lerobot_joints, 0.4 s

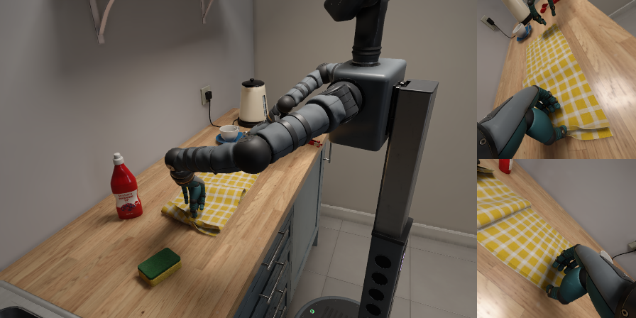R joints 80 35 -104 116 37 -64 77, 430 -32 69, -1 0 -100, 95 33 -1, 37, tips 15 21 124, 21 73 126, 4 73 126, -12 74 122, -28 76 109. L joints 58 74 -75 81 110 -61 -69, 406 366 43, -8 16 -98, -43 89 18, 36, tips 15 -21 124, 21 -72 125, 4 -73 126, -13 -73 121, -28 -75 109. Torso joints 846. Camera -202 962 639, 53 -72 -45, -82 -58 -4
{"right_j1.pos": 80.1, "right_j2.pos": 35.1, "right_j3.pos": -103.6, "right_j4.pos": 115.8, "right_j5.pos": 37.3, "right_j6.pos": -64.0, "right_j7.pos": 77.4, "right_grip.pos": 39, "right_thumb_x.pos": 14.6, "right_thumb_y.pos": 20.9, "right_thumb_z.pos": 124.3, "right_index_x.pos": 21.0, "right_index_y.pos": 73.0, "right_index_z.pos": 125.6, "right_middle_x.pos": 4.5, "right_middle_y.pos": 72.9, "right_middle_z.pos": 125.6, "right_ring_x.pos": -12.4, "right_ring_y.pos": 73.9, "right_ring_z.pos": 121.7, "right_little_x.pos": -27.8, "right_little_y.pos": 75.9, "right_little_z.pos": 109.3, "left_j1.pos": 58.0, "left_j2.pos": 74.2, "left_j3.pos": -74.8, "left_j4.pos": 80.6, "left_j5.pos": 110.2, "left_j6.pos": -60.6, "left_j7.pos": -68.6, "left_grip.pos": 38, "left_thumb_x.pos": 15.0, "left_thumb_y.pos": -21.4, "left_thumb_z.pos": 124.4, "left_index_x.pos": 20.8, "left_index_y.pos": -72.4, "left_index_z.pos": 125.4, "left_middle_x.pos": 3.9, "left_middle_y.pos": -72.9, "left_middle_z.pos": 125.6, "left_ring_x.pos": -12.7, "left_ring_y.pos": -72.8, "left_ring_z.pos": 121.4, "left_little_x.pos": -27.9, "left_little_y.pos": -74.6, "left_little_z.pos": 108.8, "t1.pos": 845.6}

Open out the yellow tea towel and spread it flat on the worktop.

{"right_j1.pos": 80.1, "right_j2.pos": 35.1, "right_j3.pos": -103.6, "right_j4.pos": 115.8, "right_j5.pos": 37.4, "right_j6.pos": -64.0, "right_j7.pos": 77.4, "right_grip.pos": 38, "right_thumb_x.pos": 14.9, "right_thumb_y.pos": 21.3, "right_thumb_z.pos": 124.4, "right_index_x.pos": 20.9, "right_index_y.pos": 72.3, "right_index_z.pos": 125.6, "right_middle_x.pos": 4.5, "right_middle_y.pos": 73.0, "right_middle_z.pos": 125.6, "right_ring_x.pos": -12.4, "right_ring_y.pos": 74.0, "right_ring_z.pos": 121.7, "right_little_x.pos": -27.8, "right_little_y.pos": 76.0, "right_little_z.pos": 109.3, "left_j1.pos": 58.7, "left_j2.pos": 82.9, "left_j3.pos": -73.0, "left_j4.pos": 91.0, "left_j5.pos": 109.3, "left_j6.pos": -57.9, "left_j7.pos": -56.9, "left_grip.pos": 38, "left_thumb_x.pos": 14.9, "left_thumb_y.pos": -21.5, "left_thumb_z.pos": 124.3, "left_index_x.pos": 20.7, "left_index_y.pos": -72.7, "left_index_z.pos": 125.1, "left_middle_x.pos": 3.9, "left_middle_y.pos": -73.0, "left_middle_z.pos": 125.6, "left_ring_x.pos": -12.6, "left_ring_y.pos": -73.3, "left_ring_z.pos": 121.7, "left_little_x.pos": -27.8, "left_little_y.pos": -74.7, "left_little_z.pos": 108.8, "t1.pos": 845.6}
